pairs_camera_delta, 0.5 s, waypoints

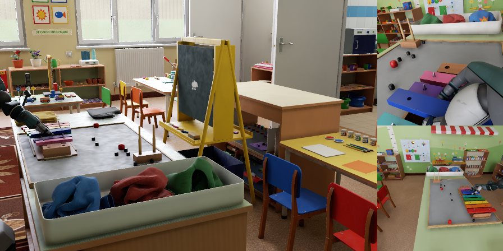R -579 29 1733, 62 55 56, 48 29 -83, 15, tips 16 26 124, 15 67 125, 7 45 62. Base. Camera 534, 0 -97 -25

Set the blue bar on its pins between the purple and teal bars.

position x=+0 y=-12 z=-3 grip=+8 thumb thumb_x=+0 thumb_y=-5 thumb_z=+0 index index_x=+0 index_y=+5 index_z=+0 | base forward=+0 left=+0 turn_left=+0.0
